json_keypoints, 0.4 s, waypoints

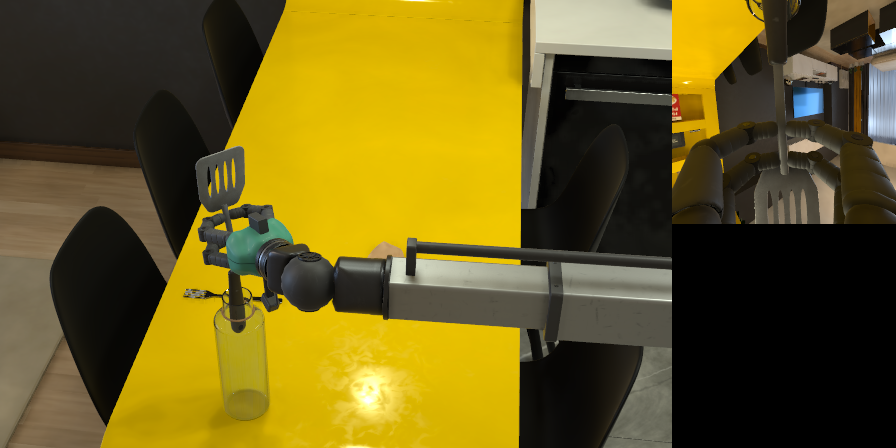R 869 592 364, 97 -6 -23, 7 100 3, 4, tips 18 -12 130, 18 9 130, -18 10 130, -18 -11 130. Camera -237 1197 1292, 65 -47 -60, -60 -80 -1
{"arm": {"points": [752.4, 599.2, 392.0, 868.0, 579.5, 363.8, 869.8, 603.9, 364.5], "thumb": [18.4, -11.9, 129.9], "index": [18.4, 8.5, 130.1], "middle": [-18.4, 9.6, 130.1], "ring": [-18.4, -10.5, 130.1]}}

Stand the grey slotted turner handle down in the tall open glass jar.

{"arm": {"points": [752.3, 599.3, 307.8, 868.5, 581.9, 281.1, 869.9, 601.9, 281.8], "thumb": [18.4, -8.3, 127.8], "index": [18.4, 1.1, 125.9], "middle": [-18.4, 1.7, 125.8], "ring": [-18.4, -2.5, 126.2]}}
